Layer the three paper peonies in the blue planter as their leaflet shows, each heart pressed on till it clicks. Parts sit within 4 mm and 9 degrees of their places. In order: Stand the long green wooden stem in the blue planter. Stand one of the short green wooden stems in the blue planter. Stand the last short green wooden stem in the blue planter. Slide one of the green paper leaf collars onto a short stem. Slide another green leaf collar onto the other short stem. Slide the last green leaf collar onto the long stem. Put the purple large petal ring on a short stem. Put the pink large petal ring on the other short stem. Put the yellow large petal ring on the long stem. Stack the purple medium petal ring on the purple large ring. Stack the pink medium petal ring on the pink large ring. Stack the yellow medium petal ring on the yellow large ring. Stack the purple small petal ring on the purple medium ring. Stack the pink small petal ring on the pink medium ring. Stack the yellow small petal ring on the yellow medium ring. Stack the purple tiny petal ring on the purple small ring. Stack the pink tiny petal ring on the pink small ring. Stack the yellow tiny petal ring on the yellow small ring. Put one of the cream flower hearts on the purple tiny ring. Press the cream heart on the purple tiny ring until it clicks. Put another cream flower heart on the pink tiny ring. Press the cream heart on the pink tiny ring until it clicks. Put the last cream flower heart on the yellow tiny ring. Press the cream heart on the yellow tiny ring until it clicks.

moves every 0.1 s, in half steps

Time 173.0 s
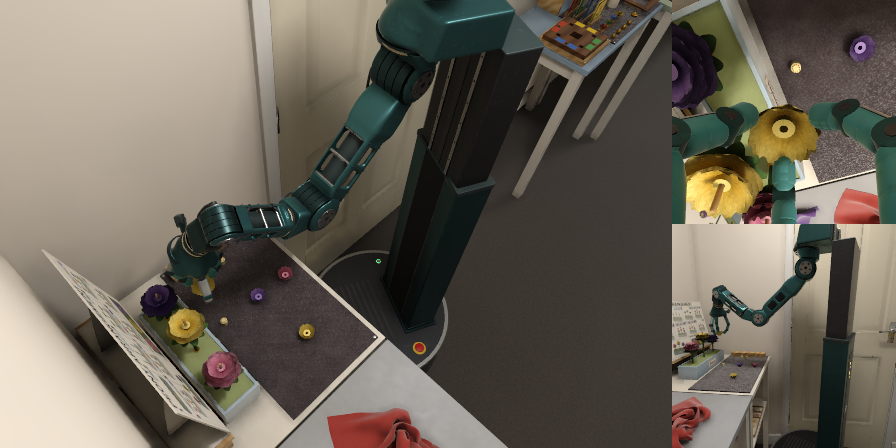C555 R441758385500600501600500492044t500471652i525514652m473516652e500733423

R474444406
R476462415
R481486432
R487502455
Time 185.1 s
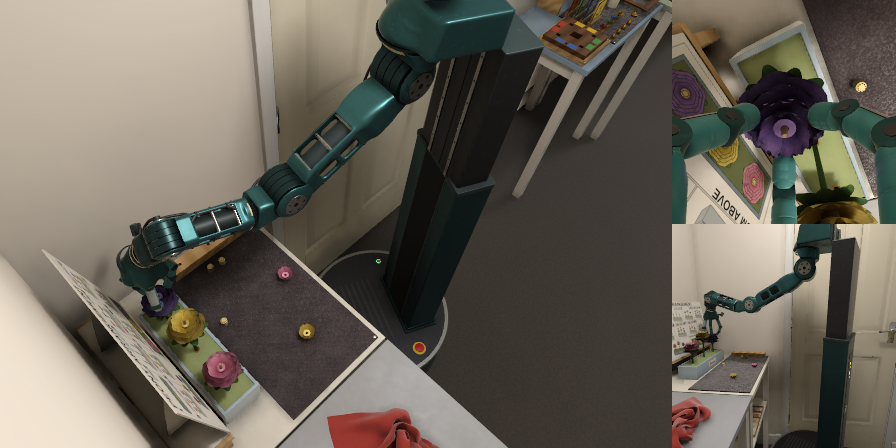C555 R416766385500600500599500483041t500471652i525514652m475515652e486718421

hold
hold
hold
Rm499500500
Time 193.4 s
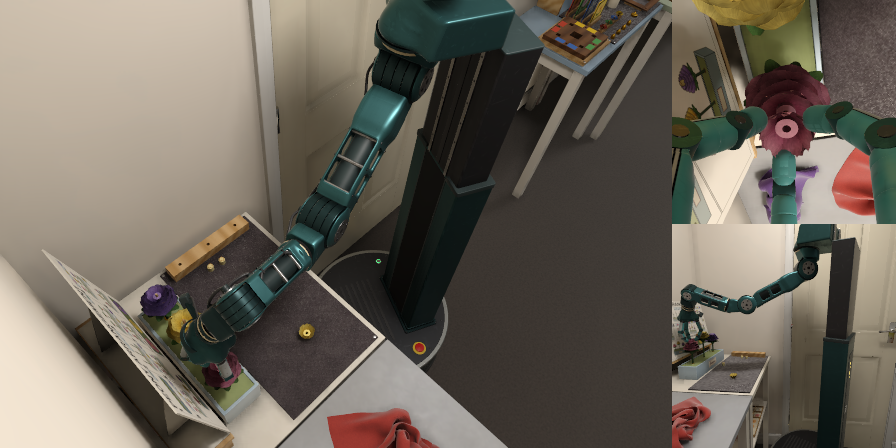C555 R455763345501600500600499509031t500477652i521512652m479512652e506718402

Ri491496497m509497497
Ri491496497m509497497
Ri491496497m509497497
Ri491496497m509497497
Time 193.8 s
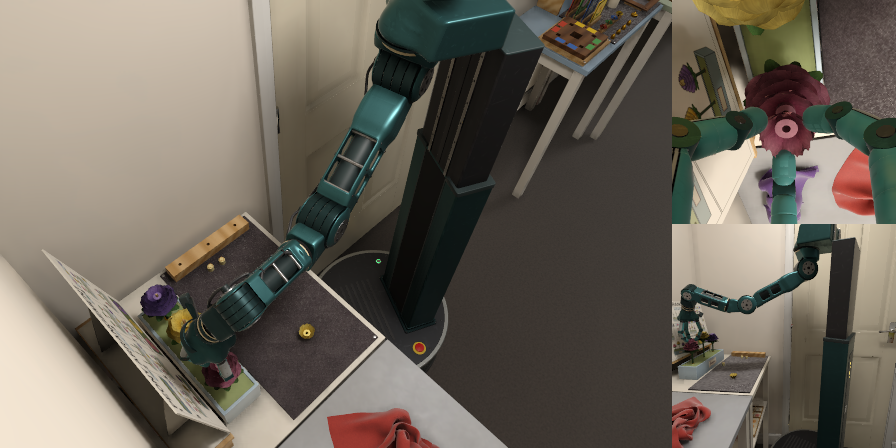C555 R455763345501600500600499509031t500478651i521512652m479512652e506718402

Ri491497497m509497497
Ri491497497m509497497
Ri491497496m509497497
Ri491497496m509497497
Ri491497496m509497496
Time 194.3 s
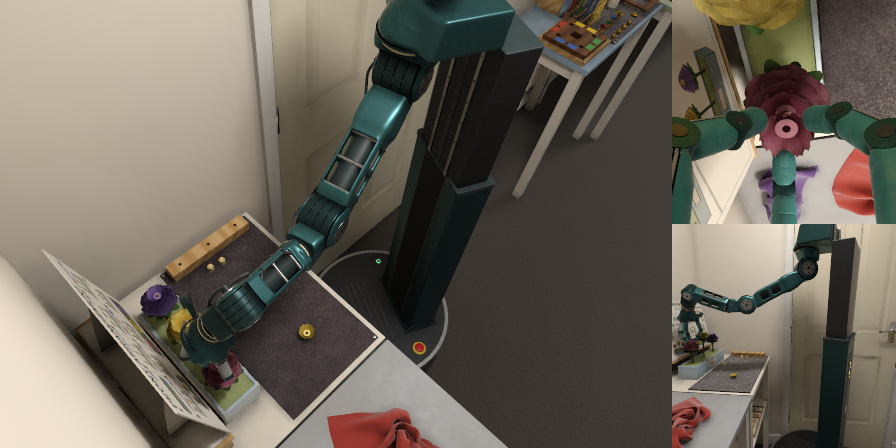C555 R455763345501600500600499509031t500478651i521512652m478512652e506718402

R500506502i491497497m509497497
R502516502i491497497m509497497
R502520502i491497497m509497497
Ri491497497m509497497
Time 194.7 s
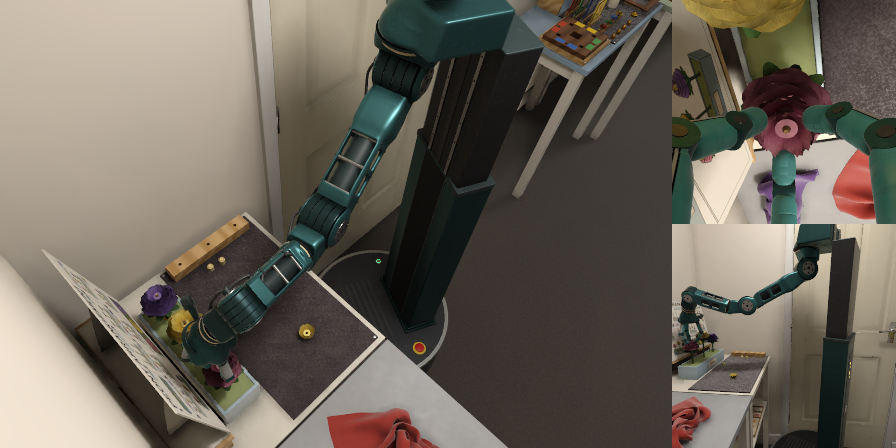C555 R455766345501600500600499509031t500478651i521512652m479512652e506719402

Ri491497497m509497497
Ri491497497m509497497
Ri491497497m509497497
Rt500503499i495498498m505498498
R500498500t500499500i499500500m501500500
Ri501500500m499500500
Rt500499500i501501500m499501500
Rt500498500i502501500m498501500
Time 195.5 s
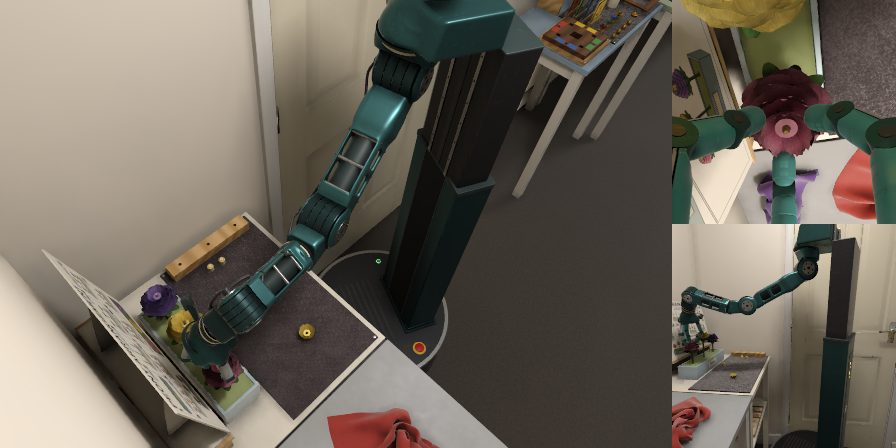C555 R455765345501600500600499509034t500476651i522513652m477513652e507719402

Rt500497500i502501500m498501500
Rt500498500
Rt500498500i502501500
Rt500498501
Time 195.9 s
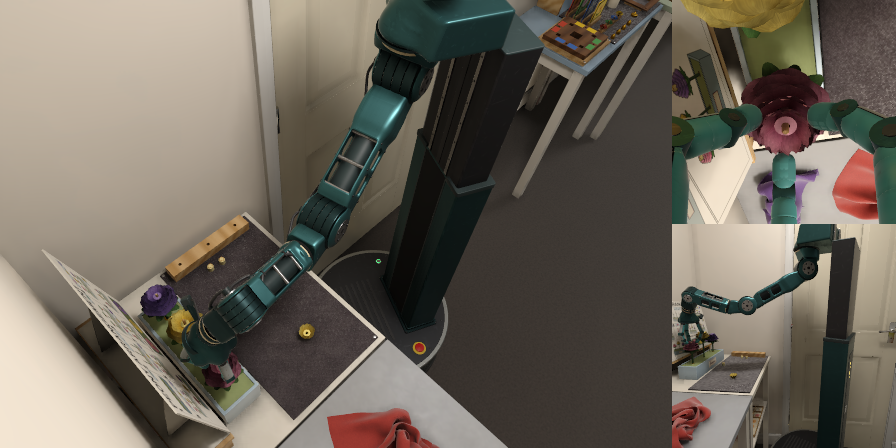C555 R455765345501600500600499509040t500473652i525514652m475514652e507719402

R507488507t500497501i502501500m498501500
R514470515t500497501
R533470534500502502500
R555482556
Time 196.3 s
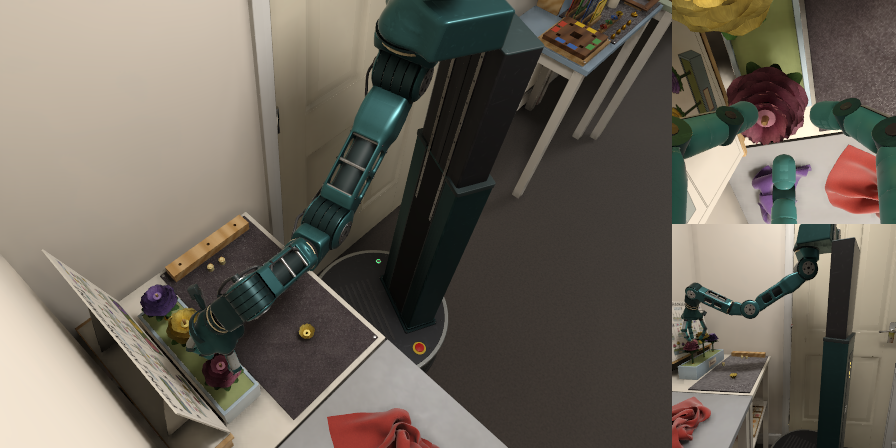C555 R458761349500600500600500509044t500470653i526515652m474515652e509723405

R571506569502502500500
R573524570502504498500
R568544565502504498500
R563560556502504498500
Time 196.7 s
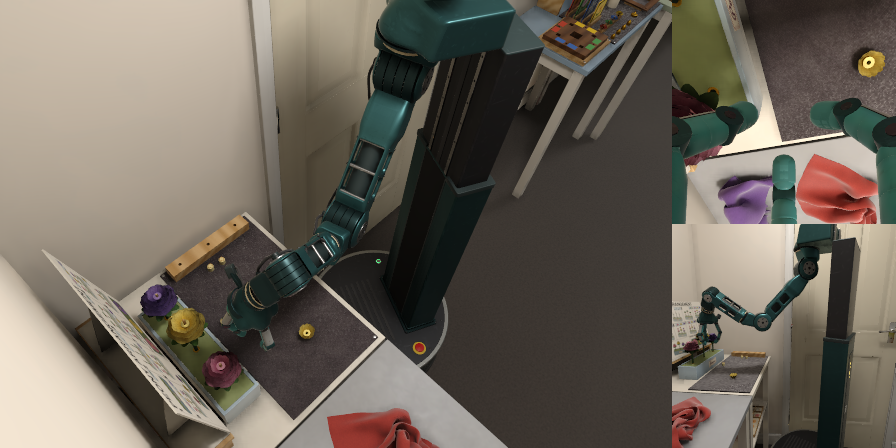C555 R473765363500600500600500507044t500470653i526515652m474515652e518739415

R560568551
R559572549502504500500
R557574544500504500500
R556578542500504500500
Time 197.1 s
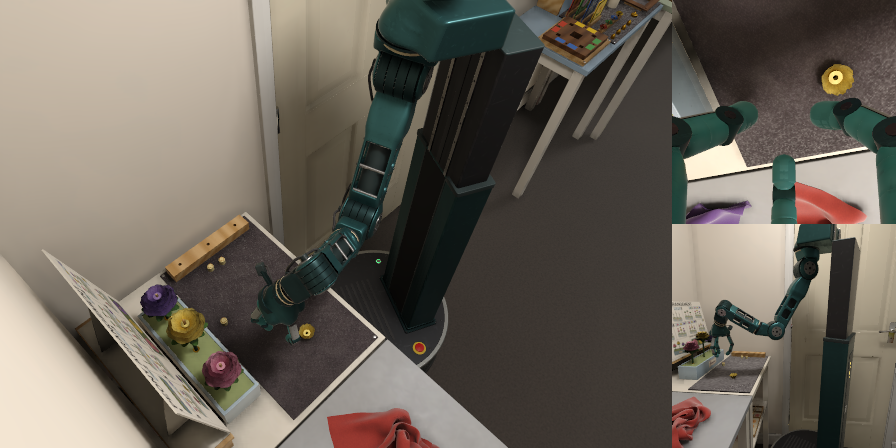C555 R487782374499600500600501504044t500470653i526515652m474515652e529749429

R554578542
R552578539500504500500
R543572534
R532560524
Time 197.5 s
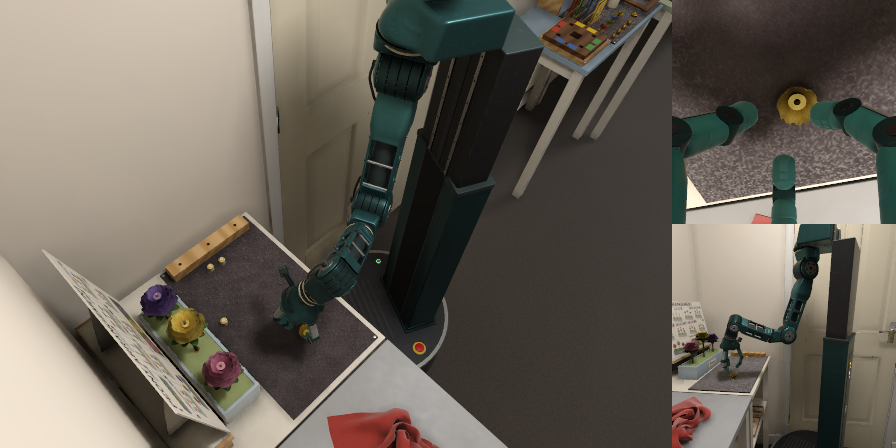C555 R496796381499600500600501501044t500470653i526515652m474515652e536755441

R520538514
R507516505
hold
hold
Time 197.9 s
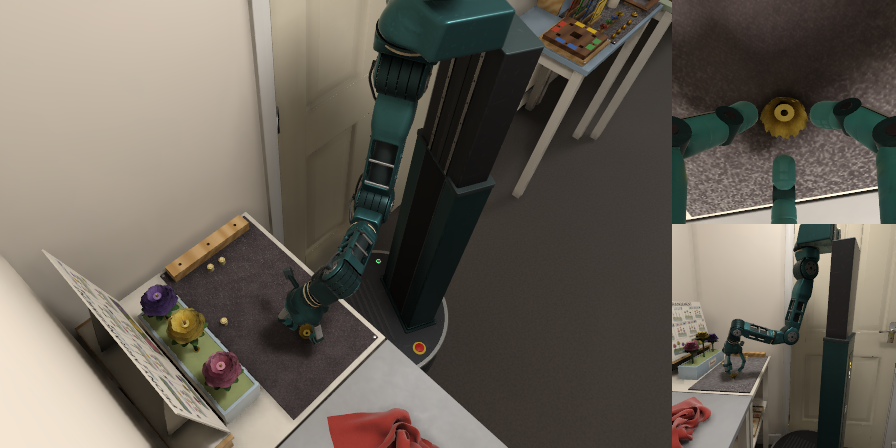C555 R499801383499600500600501501044t500470653i526515652m474515652e538756445

R500512500500502498500
R500526498
R498530498
R500526500
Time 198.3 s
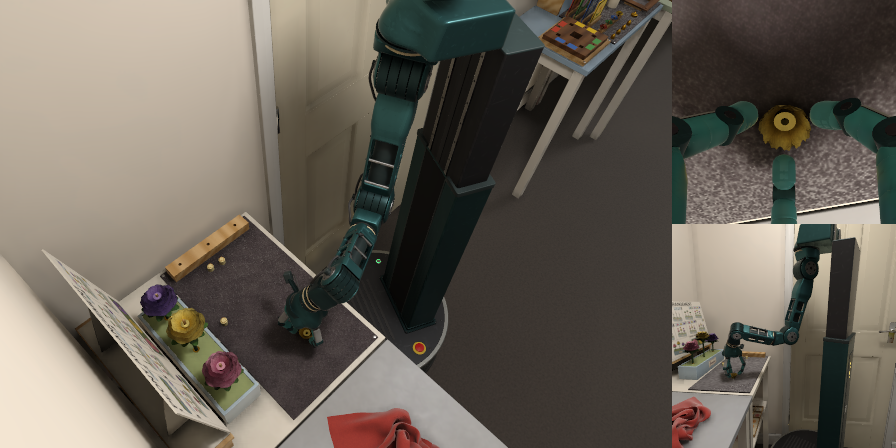C555 R499806383500600500600500501044t500470653i526515652m474515652e538756444

R500516502
hold
hold
hold
Rt500506500i496498500m504498500
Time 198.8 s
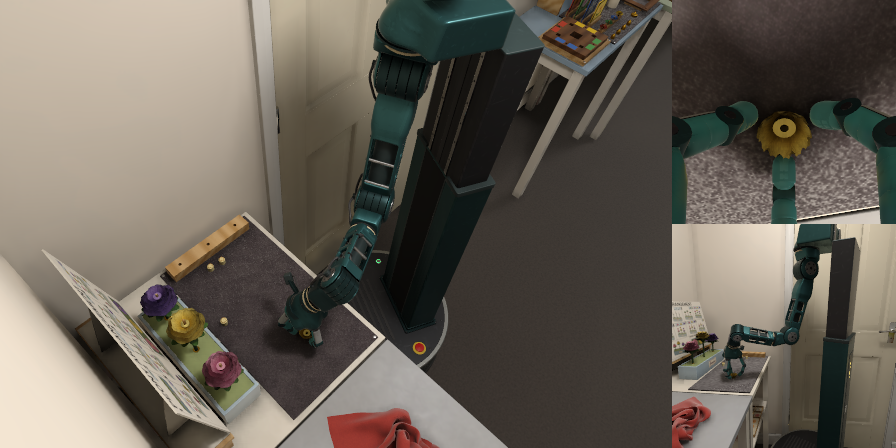C555 R499807383500600500600500500044t500470653i526515652m474515652e538757445

hold
Rt500506500i496498500m504498500
Rt500504500i496497500m504497500
Rt500501500i499499500m501499500
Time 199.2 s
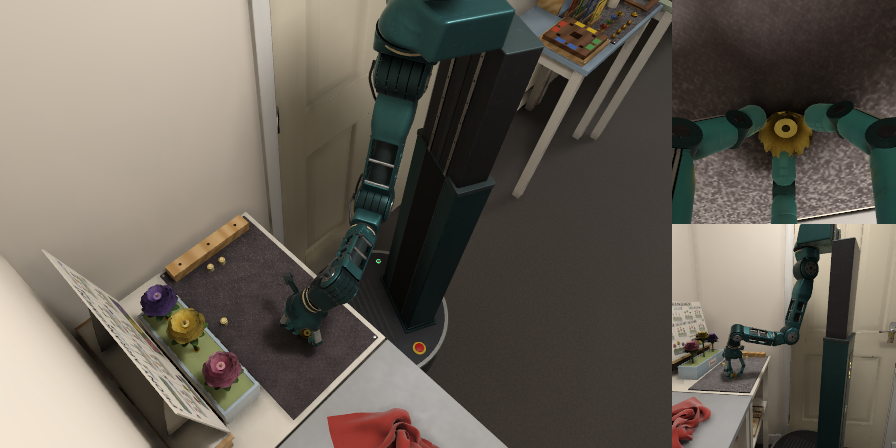C555 R499807383500600500600500500034t500476653i522513653m477513653e538757445

Rt500504498i495497498m505497498
Rt500508497i491495496m509495496
Rt500508497i491495496m510494496
R496486497t500507497m509495496
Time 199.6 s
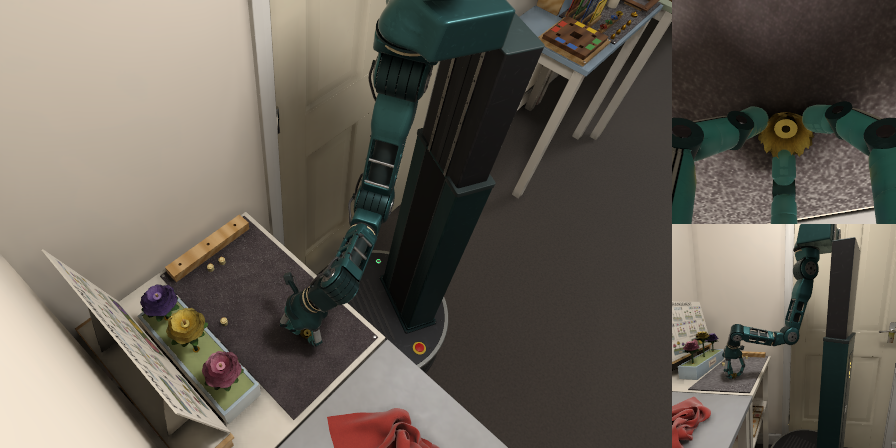C555 R499807383500600500600500500031t500478652i521512652m478512652e538757445

R489462496
R471442491500502500500
R451430487
R438424483500504498500
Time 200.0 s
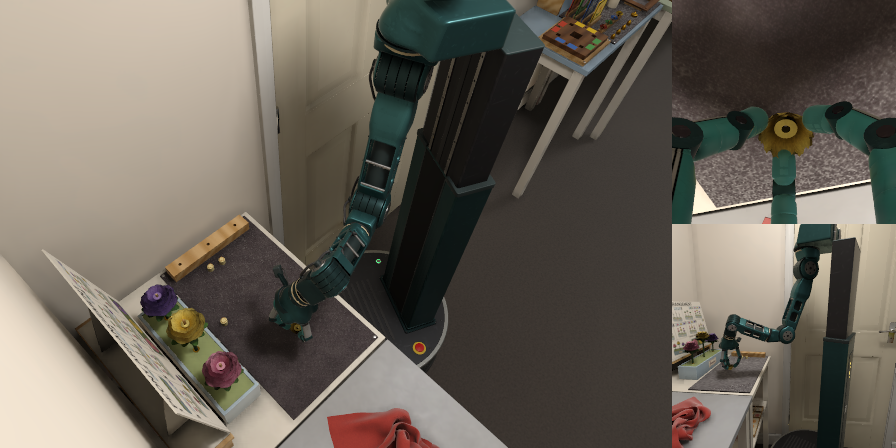C555 R493797381500600500600500500031t500478652i521512652m479512652e535755440

R432420480
R430420480502504500500
R430420480
R430420480500502500500
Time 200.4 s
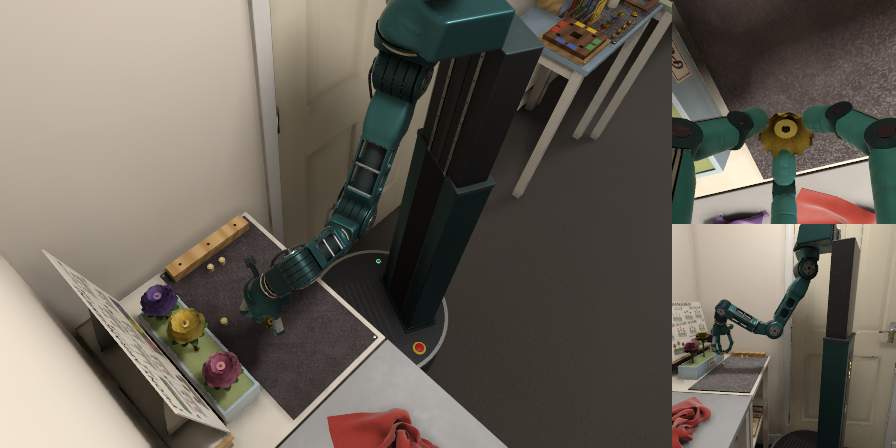C555 R477778377501600501600499497031t500478652i521512652m479512652e525749429

R428422479500502500500
R426422481500504502500
R426424479500504502500
R425424479
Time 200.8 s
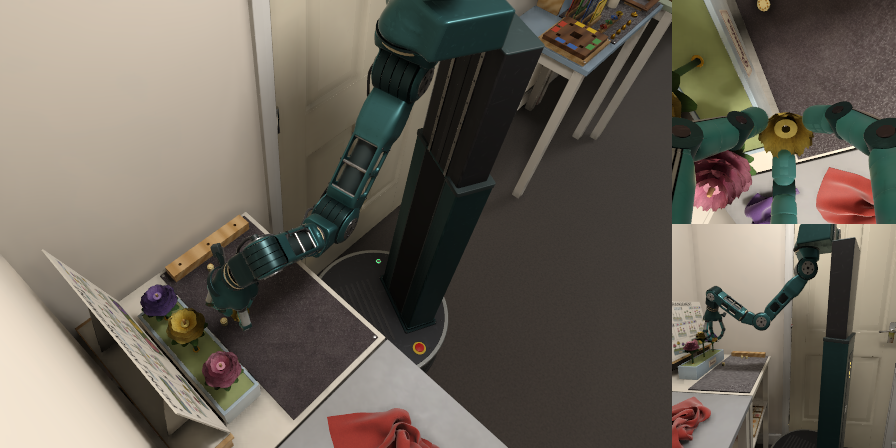C555 R461761372500600500600500495031t500478652i521512652m479512652e513738419

R425428479500502500500
R419436478500504500500
R411448474
R415472475500502502500
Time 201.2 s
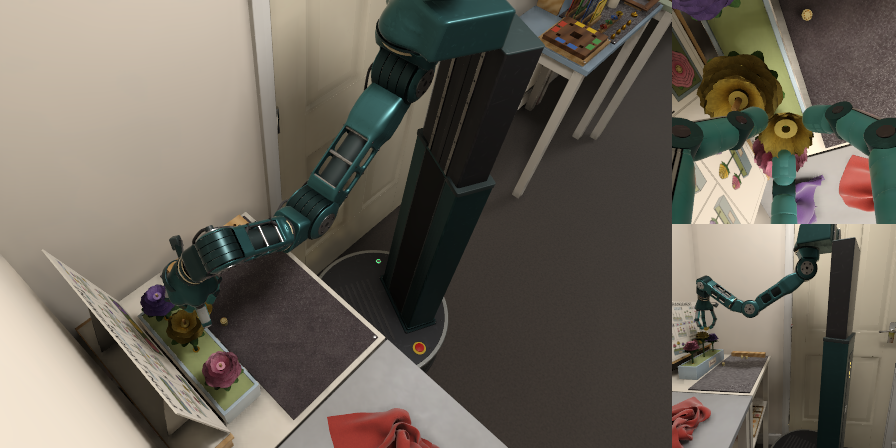C555 R443749367501600501600499493031t500478652i521512652m479512652e500723411

R432498480498502502500
R457512489498502502500
R481508495
hold
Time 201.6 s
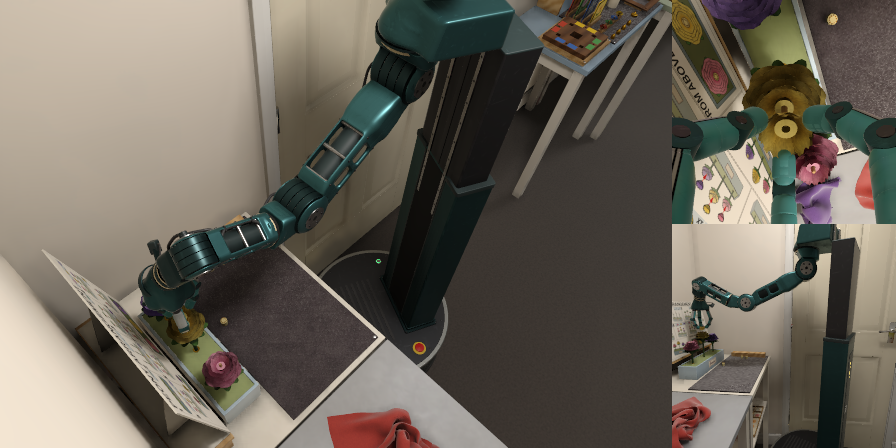C555 R435750365501600501600499492031t500478652i521512652m479512652e494715409

hold
hold
R500506500
R498512500
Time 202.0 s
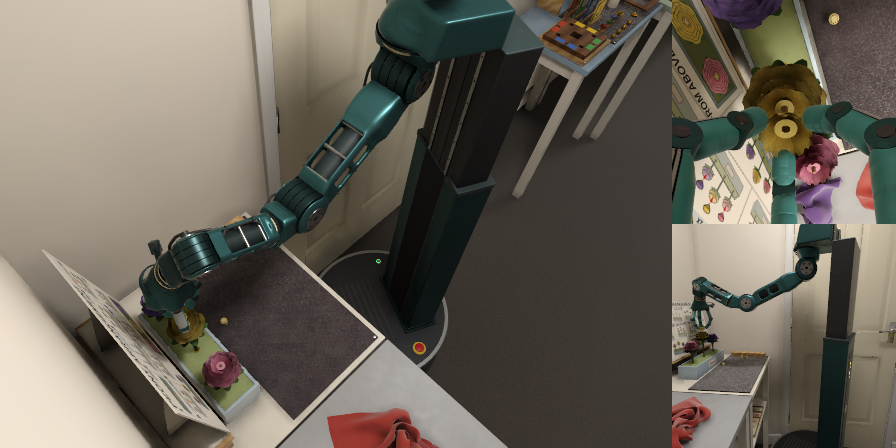C555 R435751365500600500600500492031t500478652i521512652m479512652e494716409

R500514500
R500512500
hold
hold
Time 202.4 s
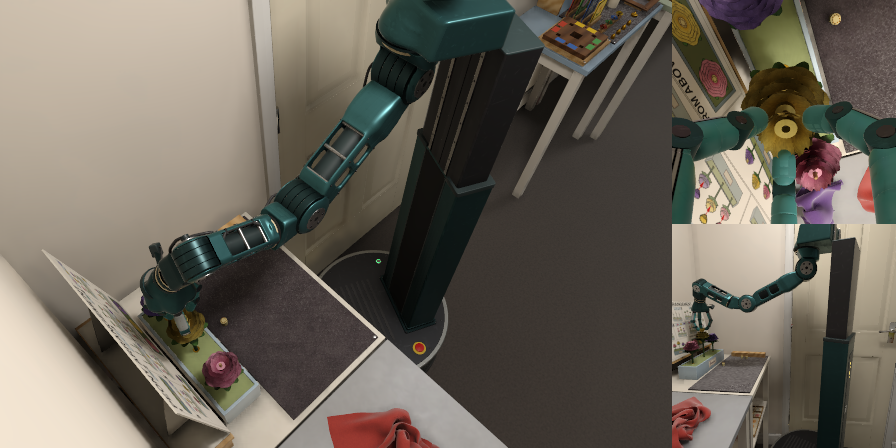C555 R435753365500600500600500492031t500478652i521512652m479512652e495716410

hold
R500512502
R500522500
R500518500
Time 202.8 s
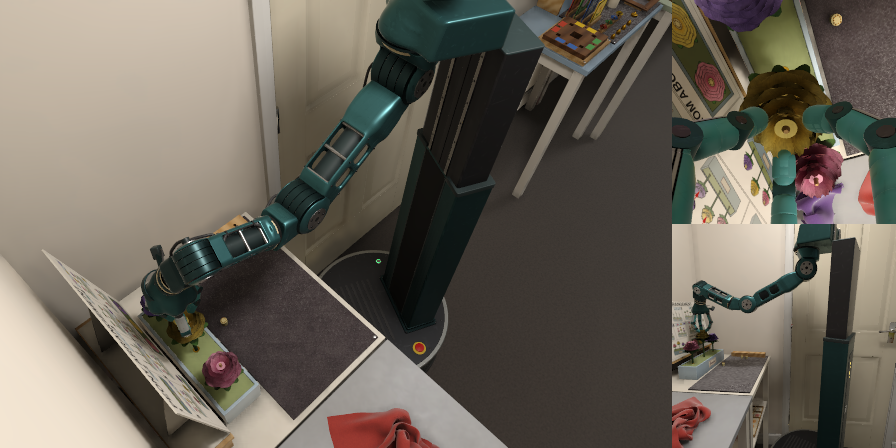C555 R435756365500600500600500492031t500478652i521512652m479512652e495717410

hold
R500500500
hold
Rt500504498i493497497m507496497
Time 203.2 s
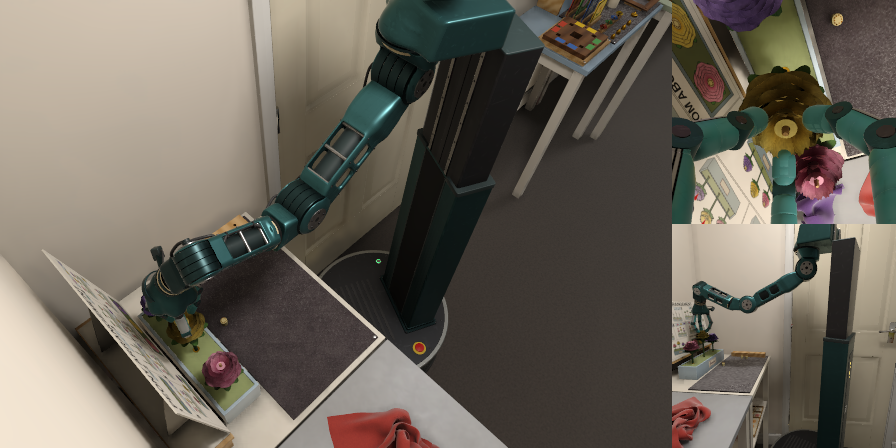C555 R435756365500600500600500492031t500478652i521512652m479512652e495718410

Rt500501499i498499499m502499499
Rt500499500i501500500m499500500
Rt500499500i501501500m499501500
Rt500498500i502501500m499501500
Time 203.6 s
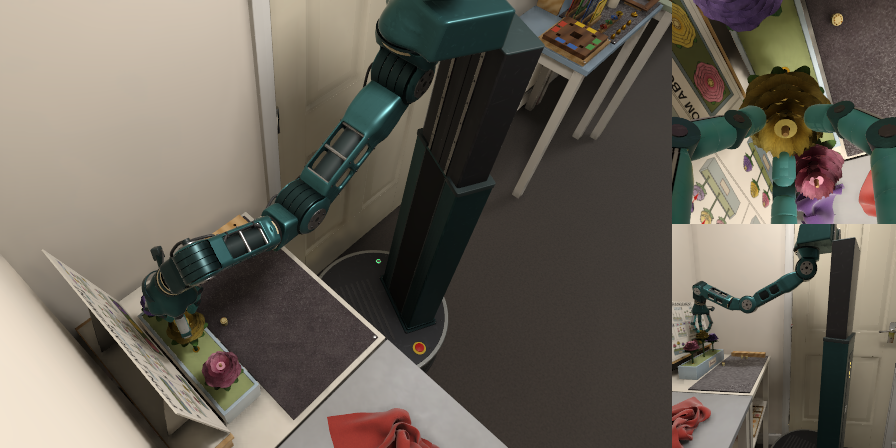C555 R435756365500600500600500492035t500476652i522513652m477513652e495718410

Rt500498500i502501500m498501500
Rt500494500i505503500m495503500
Rt500492500i505503500m495503500
hold
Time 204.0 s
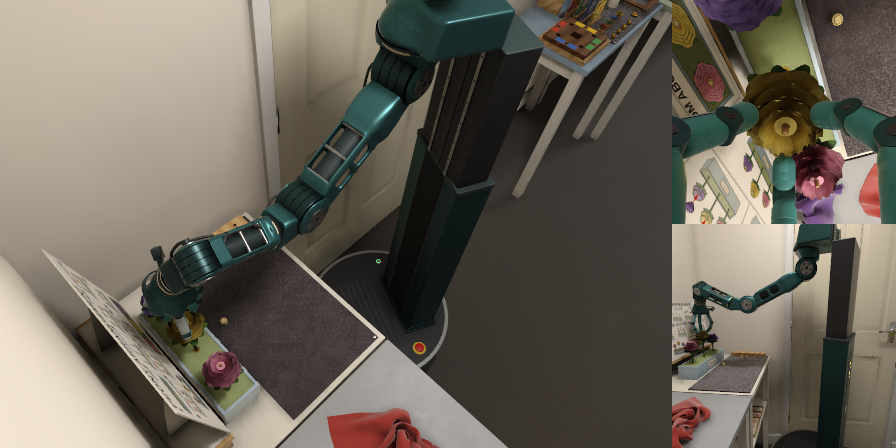C555 R435756365500600500600500492046t500469652i527516652m472516652e495718410

hold
Ri501501500
hold
hold
R506482511t500504500i496497500m505497500
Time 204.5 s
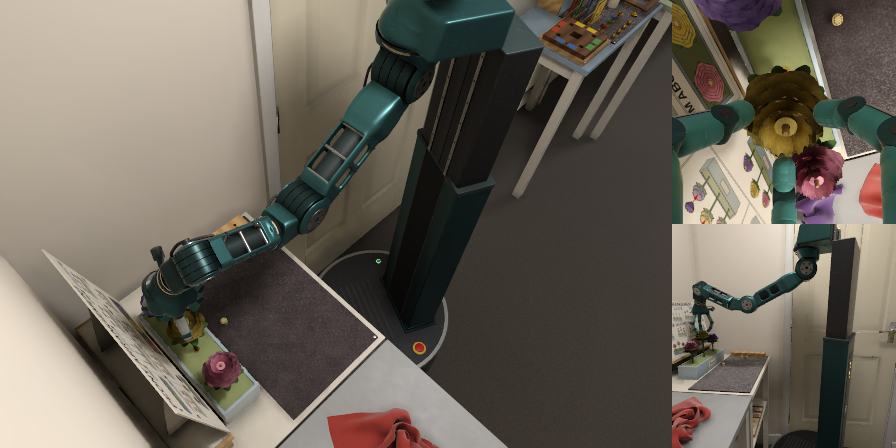C555 R435756365500600500600500492049t500467652i528516652m472516652e495718410

R514466527500502500500t500510500i491495500m510494500
R529472558t500511500i490494500m510494500
R538496584500504498500t500502501i499499500m501499500
R538532584500504498500t500503499i494497498m506497498
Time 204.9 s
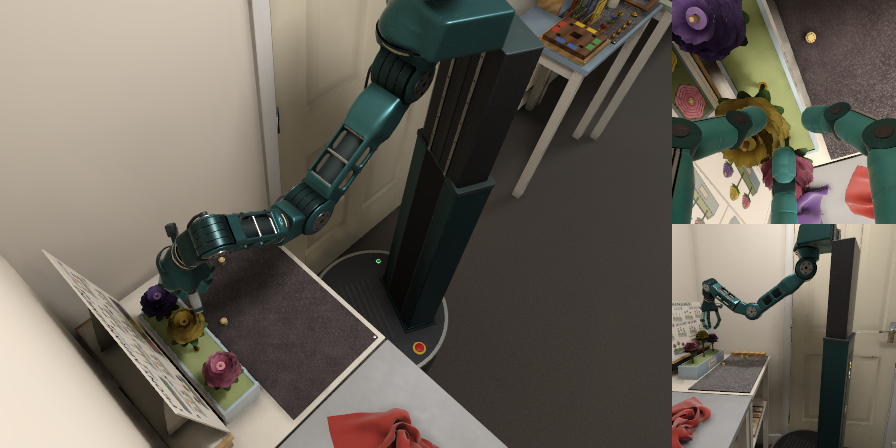C555 R441752378500600499599500489032t500476652i521512652m480512652e498726416

R533566569502504498500t500502500i498499500m502499500
R524592549502504498500t500505500i497498500m503498500
R513602529502504500500t500500501i500500501m500500501
R509608518500504500500t500504499i495497498m506497498
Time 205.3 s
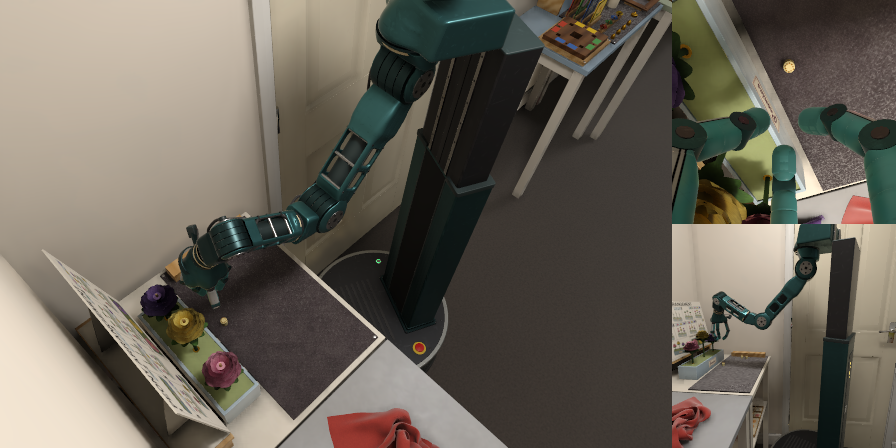C555 R446771387500600500599500487025t500479652i518510652m482510652e506739426

R506610513500504500500t500501500i499500500m501499500
R505608509500504500500t500504498i496498498m504497498
R503606507500504500500t500500501i501501501m498501501
R502592502
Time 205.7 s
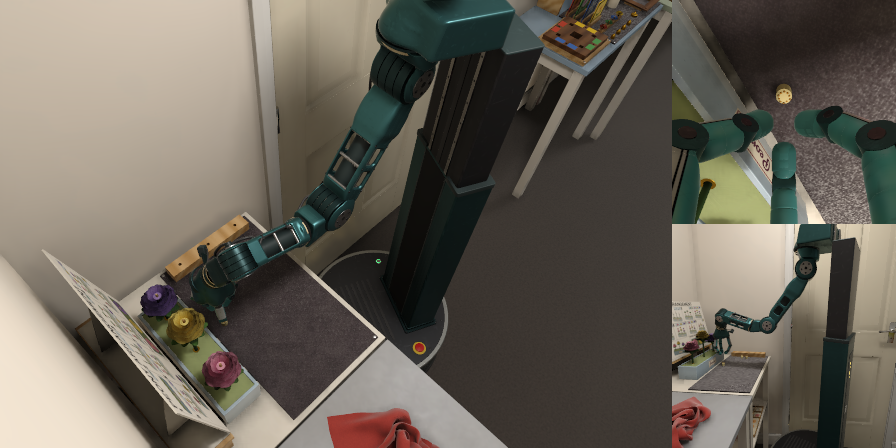C555 R447794389501600501599499484020t500482652i516509651m485509652e510745431

R500570500500502502500
R500538500
hold
R500500500
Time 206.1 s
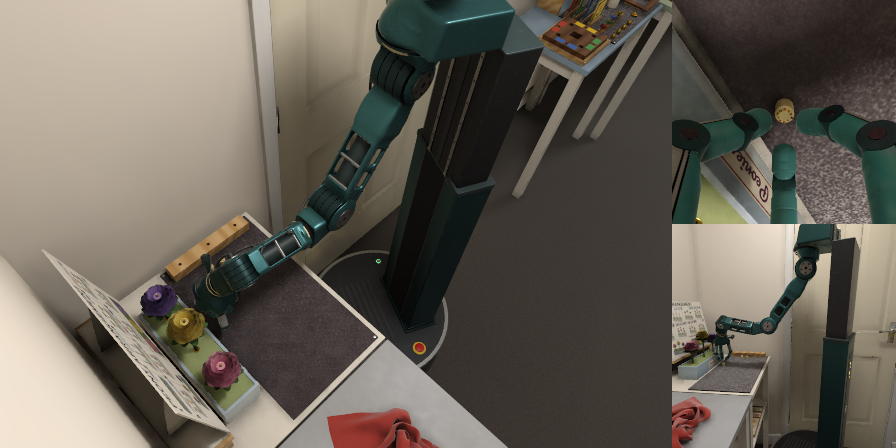C555 R447801389500600500599500483022t500481653i517510652m483510652e511745432

R500500500
R500504500
R500518500
R500532502
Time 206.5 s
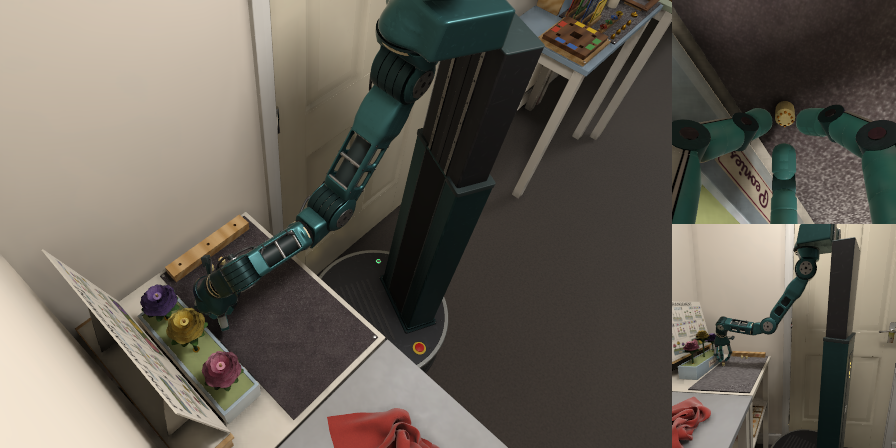C555 R447803389500600500599500483022t500481653i517510652m483510652e511745432

R500534502
R500528502
R500516500
hold
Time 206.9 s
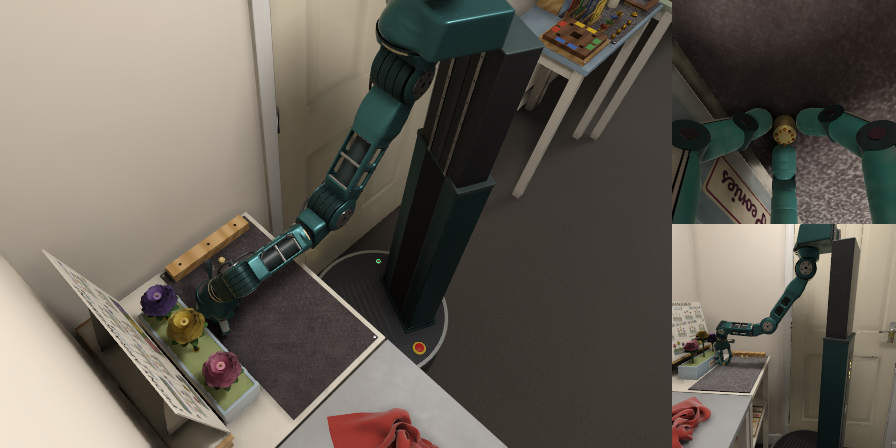C555 R447808389500600500599500483022t500481653i517510652m483510652e511745432

hold
hold
R500500500498500500500t500506499i496498500m504498500
hold
Rt500505500m504498500
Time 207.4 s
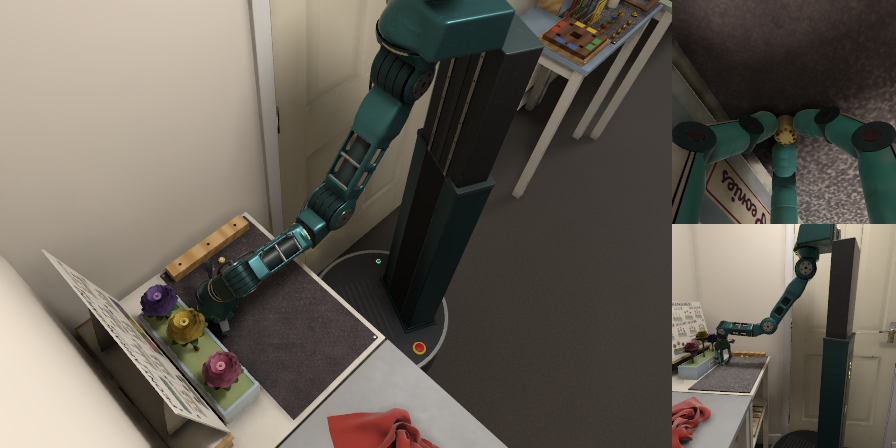C555 R447809389500600500599500483015t500486652i514508652m486508653e511745432

hold
Rt500502499i496498498m504498498
Rt500506496i492495495m508495495
Rt500508495i489494494m511493493
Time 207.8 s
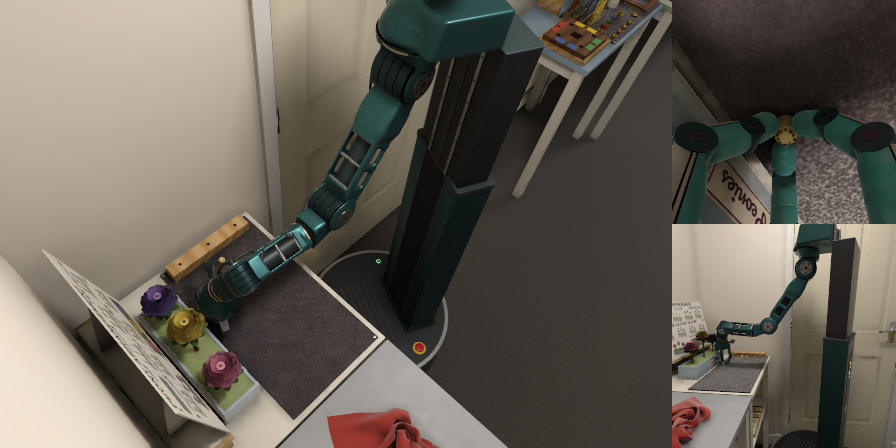C555 R447808389500600500599500483013t500486652i514508652m487508652e511745432

Rm510494494
R500486500
R498460500
R494434501
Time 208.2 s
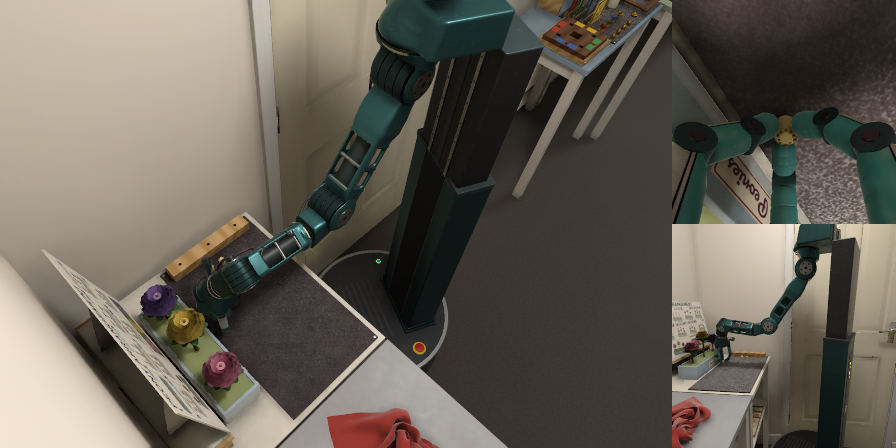C555 R446803389500600499599500483012t500487651i513508652m487507652e512746432

R483414505
R472404509
R463404512
R455408513
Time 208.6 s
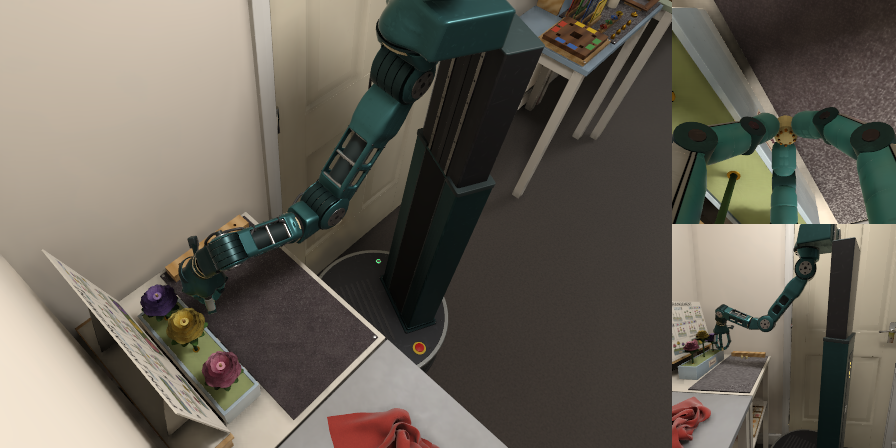C555 R441786391500600499599500483012t500487651i513508652m487507652e507743431

R449412513
R445414511
R442416506
R436426495
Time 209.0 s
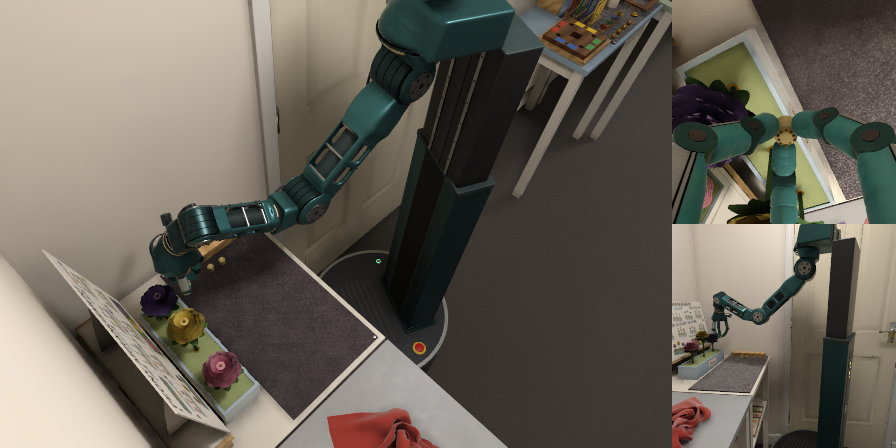C555 R428765393500600499599500483012t500487651i513508652m487507652e496734428

R429444474
R434470460
R448496459
R471512471
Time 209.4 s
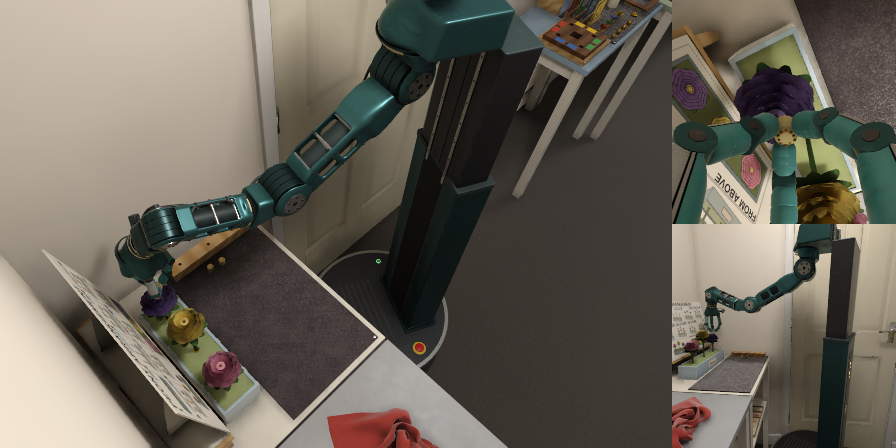C555 R416761386501600500599499483012t500487651i513508652m487507652e486718422

hold
R499504496
hold
R500500500500500502500
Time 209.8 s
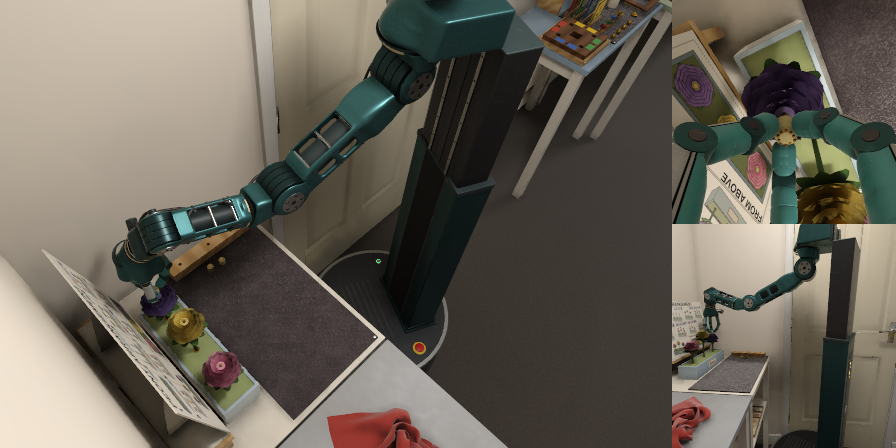C555 R415761385500600500599500483012t500487651i513508652m487507652e485716420

hold
hold
R500504500
R500508500
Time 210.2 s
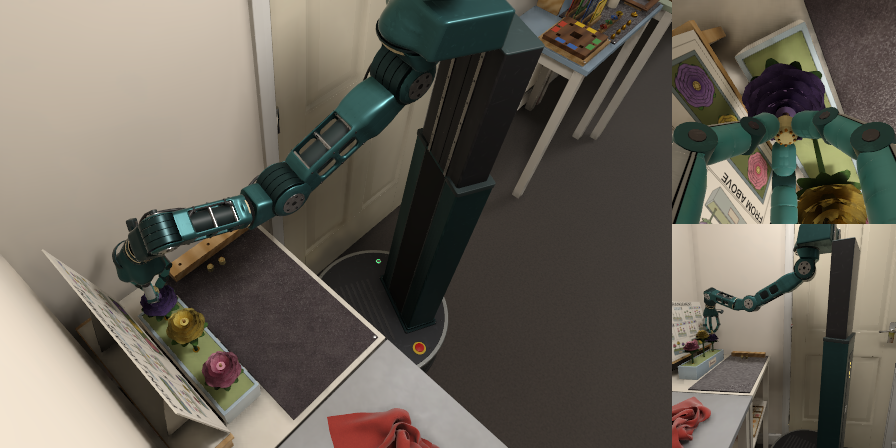C555 R415762385500600500599500483012t500487651i513508652m487507652e485716421

R500514500
R500514500
hold
R500502500
